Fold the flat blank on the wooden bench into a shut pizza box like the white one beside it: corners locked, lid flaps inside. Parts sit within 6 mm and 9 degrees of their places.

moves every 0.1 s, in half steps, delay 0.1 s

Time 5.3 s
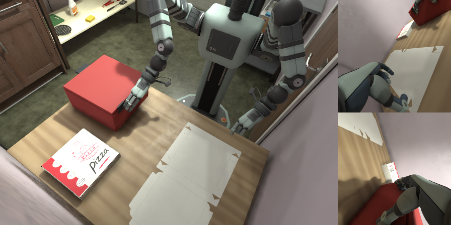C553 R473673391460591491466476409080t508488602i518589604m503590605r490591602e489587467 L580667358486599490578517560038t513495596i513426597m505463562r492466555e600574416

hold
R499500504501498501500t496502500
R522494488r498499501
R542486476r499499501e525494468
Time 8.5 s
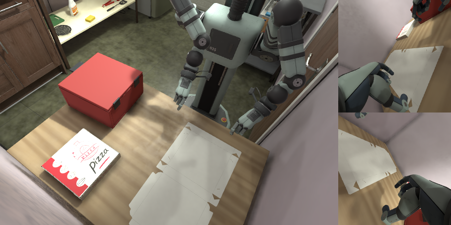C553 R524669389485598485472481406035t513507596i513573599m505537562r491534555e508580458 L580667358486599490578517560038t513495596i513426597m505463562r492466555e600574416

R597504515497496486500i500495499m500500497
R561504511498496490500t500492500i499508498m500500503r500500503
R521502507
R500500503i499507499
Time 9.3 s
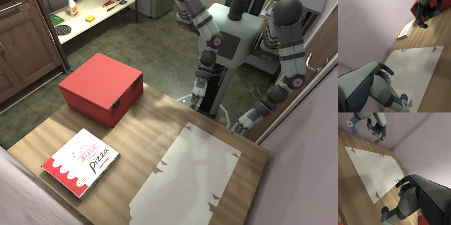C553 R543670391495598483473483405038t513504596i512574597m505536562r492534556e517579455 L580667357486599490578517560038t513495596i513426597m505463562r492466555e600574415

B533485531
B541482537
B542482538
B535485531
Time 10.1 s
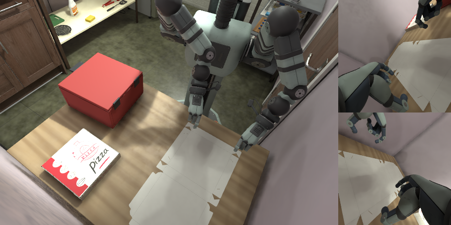C553 R539670369498599483487483402038t513504596i512574597m505536562r492534556e504578429 L580667341488599488569517571038t513495596i513426597m505463562r492466555e591574402

hold
hold
hold
hold
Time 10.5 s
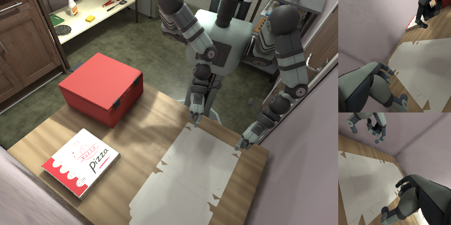C553 R539670369498599483487483402038t513504596i512574597m505536562r492534556e505579429 L580667341488599488569517570038t513495596i513426597m505463562r492466555e592575402

hold
hold
hold
R493530502 L500530497
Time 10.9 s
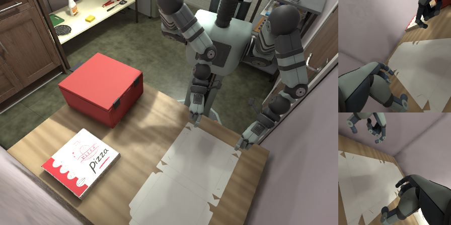C553 R539670370498598483487483402038t513504596i512574597m505536562r492534556e505579429 L580667342488599488569517570038t513495596i513426597m505463562r492466555e591574402

R487562502 L503562494
R489576500 L504578493
R489574500 L504576493
R492572503 L503572497
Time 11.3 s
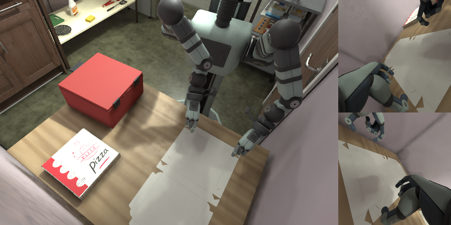C553 R537682369498599483487483402038t513504596i512574597m505536562r492534556e506585423 L581680340488599488569517570038t513495596i513426597m505463562r492466555e593580394

R493568504 L501566501
R496542504 L501542501
hold
hold
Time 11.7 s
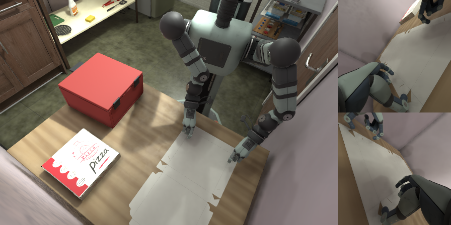C553 R536694369498599483487483402038t513504596i512574597m505536562r492534556e508593416 L581692339488599488569517570038t513495596i513426597m505463562r492466555e595590384

L499496504
hold
hold
R500500500
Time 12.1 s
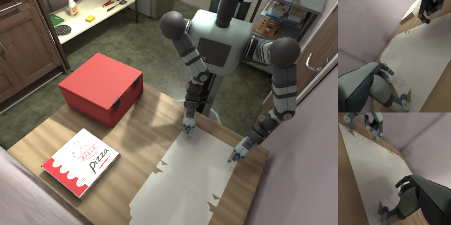C553 R536694370498599483487483402038t513504596i512574597m505536562r492534556e508593416 L581691339488599488569517570038t513495596i513426597m505463562r492466555e595590384

R500500500
hold
hold
R499504501 L499502501
R499510501 L499508501
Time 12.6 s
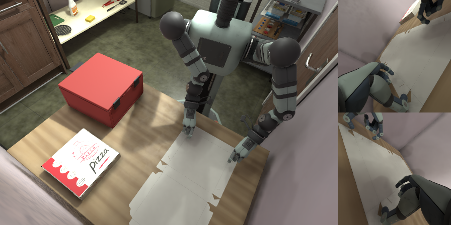C553 R536694369498599483487483402038t513504596i512574597m505536562r492534556e508594416 L581692339488599488569517570038t513495596i513426597m505463562r492466555e595590384

R499514501 L499514501
R499514501 L499514501
R500510503 L500508503
L499502501
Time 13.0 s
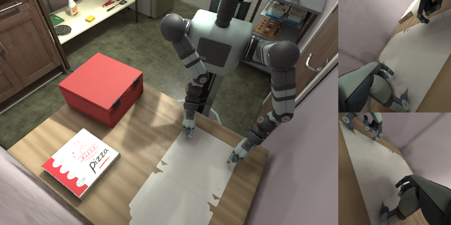C553 R536696369498599483487483402038t513505595i512574597m505536562r492534556e508595415 L581694339488599488569517570038t513495596i513426597m505463562r492466555e595592383

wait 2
L499502501
L499504501
hold
Rt500498502 Lt500501500
hold
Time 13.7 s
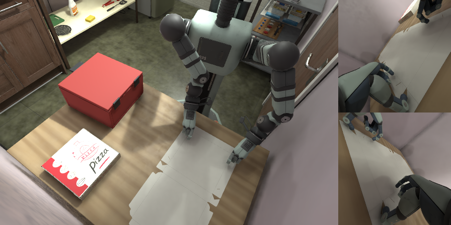C553 R536696369498599484487483402037t512505595i512574597m505536562r492534556e508595415 L581695339488599488569517570038t513495596i513426597m505463562r492466555e595592382

Rt501498502
R496508502 L499502504
R486504509497496500500t501498502 L492502517500496500500
R474502519497490500500 L484500534500492500500
R460502528499486501500e441498513 L477500550500486500500e460492522
R454504534500484500500 L472500559497484500500
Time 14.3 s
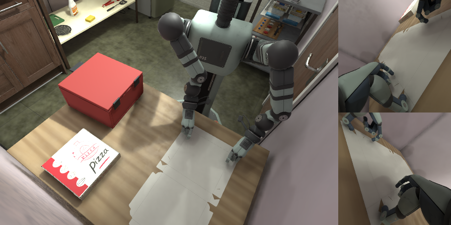C553 R534695370498599483490483402037t515506596i512574597m505536562r492534556e505594416 L580695342488599488567517572037t511495595i513426597m505463562r492466555e592591384

R454504534500482500500t497496500 L469500562499484499500t502502501
R457504534499484501500 L472500559500482500500e468482533
R463504528499486501500 L477500553500484500500e482480530
R472502523500488500500t497495500 L481498543500488500500e481484529
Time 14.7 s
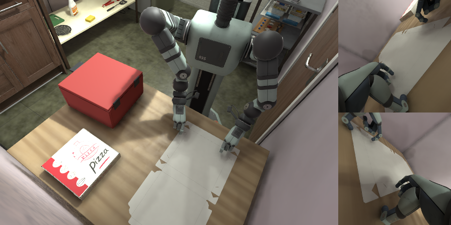C553 R525695376500598483502483402037t514506597i512574597m505536562r492534556e489593421 L574695354490599486558517580038t512495596i513426597m505463562r492466555e583588391

R483490515500492500500 L488486524e498478526
R490474504 L493470507e523466522
R486450489t500500499 L495450485e540452530
R478440479t501502499 L491442469t500499499e533454537
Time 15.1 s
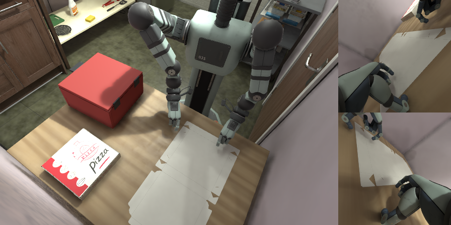C553 R521694379501599483507483402041t512502597i512574597m505536562r492534556e481592427 L571693360491599486553517583039t513496596i513426597m505463562r492466555e583582397

R484456485t501503499 L491458478
L496484493t499499500
R500498497t500501500
R501500499 L501500499
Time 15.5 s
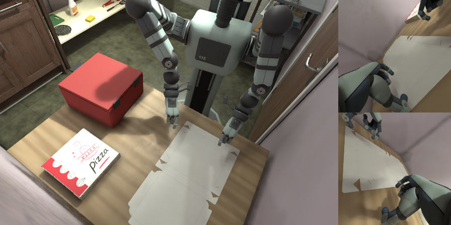C553 R518685376501598483508483402038t512504596i512574597m505536562r492534556e478587433 L569684355491599485553517583038t513495596i513426597m505463562r492466555e588575403

hold
hold
hold
R503500503 L503500503
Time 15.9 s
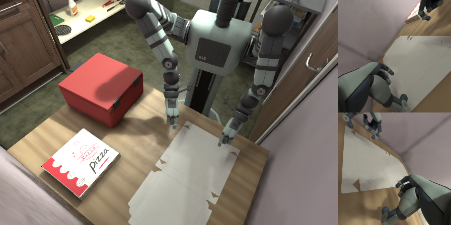C553 R518685376501598483507483402038t512504596i512574597m505536562r492534556e478587433 L569684355491599485553517583038t512495596i513426597m505463562r492466555e588575403

R503500503
L501500501
hold
hold
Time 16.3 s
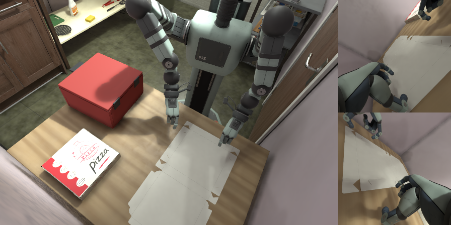C553 R518685376501598483508483402038t512504596i512574597m505536562r492534556e478587433 L570684355491599485553517583038t512495596i513426597m505463562r492466555e588575403

R505504474500490503500 L513502469494512497500
R509508447500480506500 L524506434487524493500
R503512433499474507500 L520510415484530493500
R496510435499474507500 L506510415484530493500
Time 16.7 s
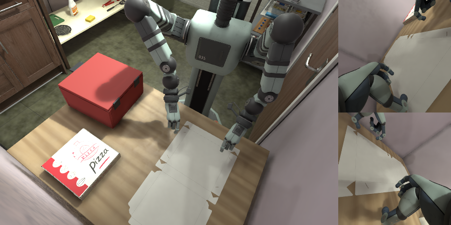C553 R519686368500598483517483403038t512504596i512574597m505536562r492534556e477590431 L572685346492598481563520575038t512495596i513426597m505463562r492466555e594578396

R486506440499474507500 L492506418483530492500
R482504441499474507500 L482504420484530491500
R479506441499476507500 L478504421486530492500
R477506440499476507500 L474506420484530493500
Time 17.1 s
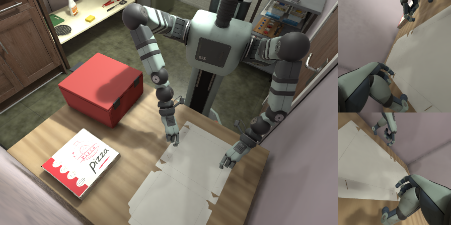C553 R516688354499598482537484408038t512504596i512574597m505536562r492534556e475595428 L570686327493596472579523556038t512495596i513426597m505463562r492466555e600586386

R477506440499474507500 L470508422483528492500
R476506441499474507500 L464508425483528492500
R472508443499476507500 L460506426483530492500
R470510444497476506500 L459508427486530492500
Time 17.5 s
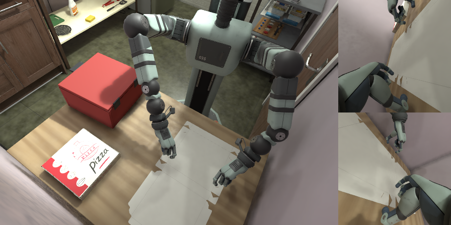C553 R511689341497598481554486417038t512504596i512574597m505536562r492534556e476601423 L563688310491592462591523535038t512495596i513426597m505463562r492466555e599596378

R473516447497476506500 L459516430486528492500
R476522453499478507500 L459522439484528493500
R488520472499486504500 L475520465490518496500
R498514490 L491514489
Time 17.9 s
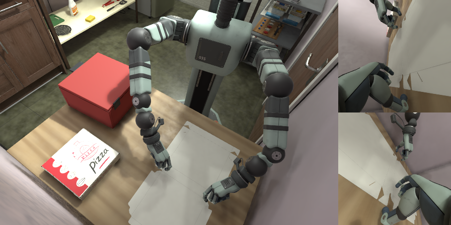C553 R505694330496598479568488428038t512504596i512574597m505536562r492534556e479611417 L554693295488589456597519513038t512495596i513426597m505463562r492466555e599613371

R503510503 L497506503497500500500
R502510504 L499508507
hold
Lt502501500
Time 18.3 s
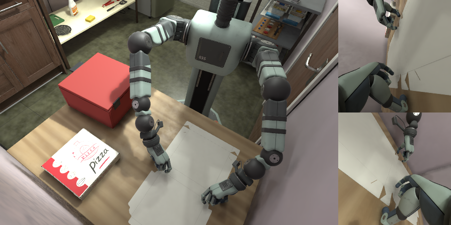C553 R506696329496598479569487429038t512505595i512574597m505536562r492534556e480614416 L554694295488588454597519512037t510495596i513426597m505463562r492466555e599617370

Lt503501500
hold
R503504500t500500501 L497504503t504501500
R510504496 L490504507t504501501
R517502491 L485502513t505501501
